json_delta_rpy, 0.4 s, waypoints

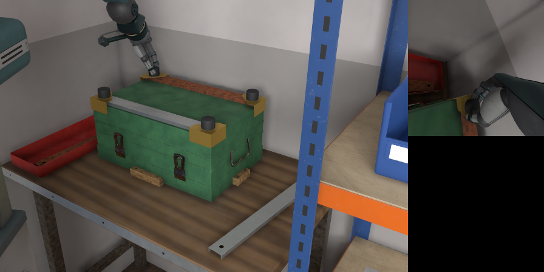R 672 -190 199, 4 -32 -95, 99 11 0, 25, tips 12 27 124, 22 65 124, 4 67 126. Base. Camera -583 -465 634, 88 9 -46, 9 -100 -1

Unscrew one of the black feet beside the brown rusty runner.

{"arm": {"position": {"x": -0.6, "y": -2.5, "z": -0.3}, "rotation": {"roll": 0.1, "pitch": 0.1, "yaw": 0.2}, "grip": 0.43, "thumb": {"thumb_x": 2.1, "thumb_y": -8.1, "thumb_z": -0.2}, "index": {"index_x": 0.2, "index_y": 11.0, "index_z": 1.0}, "middle": {"middle_x": 0.0, "middle_y": 6.4, "middle_z": -0.3}}}
